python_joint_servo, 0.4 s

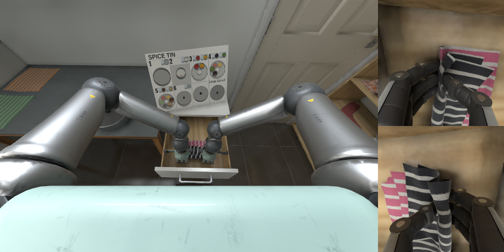R joints 78 23 -124 111 -56 -29 -4, 368 -107 629, 8 0 -100, -100 2 -8, 0, tips 0 -9 144, 23 11 146, 0 9 145, -23 11 146. L joints 79 10 -125 105 -57 -23 1, 369 36 630, 6 0 -100, 100 -3 6, 1, tips 0 9 144, 23 -11 147, 0 -9 146, -23 -11 146. Torso joints 660. Base. Head 0 58. Camera 124 -1 1372, 53 0 -85, 0 -100 0
right.servo_j([1.360, 0.394, -2.172, 1.940, -0.976, -0.501, -0.071])
right.gripper.move(0.000)
right.move_thumb(0.000, -0.009, 0.144)
right.move_index(0.023, 0.011, 0.146)
right.move_middle(0.000, 0.009, 0.145)
right.move_ring(-0.023, 0.011, 0.146)
left.servo_j([1.385, 0.167, -2.176, 1.824, -0.993, -0.393, 0.020])
left.gripper.move(0.001)
left.move_thumb(0.000, 0.009, 0.144)
left.move_index(0.023, -0.011, 0.147)
left.move_middle(0.000, -0.009, 0.146)
left.move_ring(-0.023, -0.011, 0.146)
torso.move(0.660)
base.move(0.000, 0.000, 0.000)
head.move(0.000, 1.012)

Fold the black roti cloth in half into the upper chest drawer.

right.servo_j([1.360, 0.395, -2.172, 1.940, -0.975, -0.502, -0.072])
right.gripper.move(0.013)
right.move_thumb(0.000, -0.019, 0.145)
right.move_index(0.023, 0.016, 0.146)
right.move_middle(0.000, 0.017, 0.146)
right.move_ring(-0.023, 0.016, 0.146)
left.servo_j([1.383, 0.166, -2.177, 1.824, -0.993, -0.395, 0.021])
left.gripper.move(0.013)
left.move_thumb(0.000, 0.019, 0.145)
left.move_index(0.023, -0.015, 0.147)
left.move_middle(0.000, -0.017, 0.147)
left.move_ring(-0.023, -0.016, 0.146)
head.move(0.002, 1.012)
